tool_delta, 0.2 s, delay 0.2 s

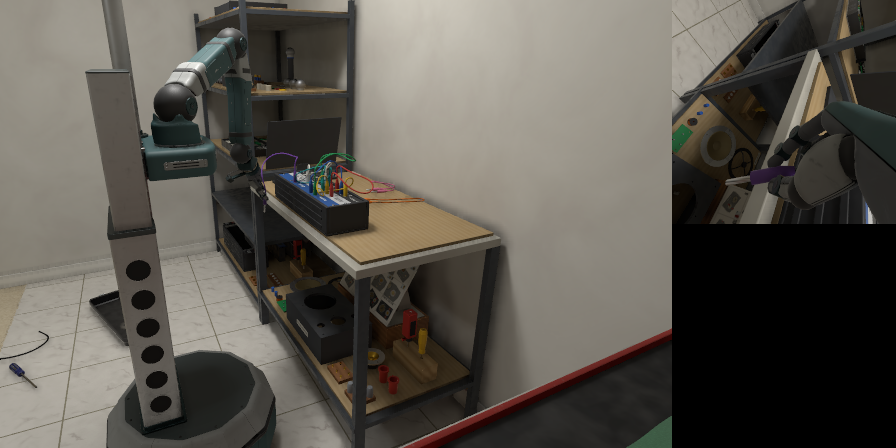R -280 511 1670, 45 89 3, -22 8 97, 0, tips 10 37 123, 22 56 125, 6 45 63. Base. Camera 1339, 0 35 94, 100 0 0

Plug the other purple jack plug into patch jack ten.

R443493415499498502500t508521492i497481491m500500500 B500500500
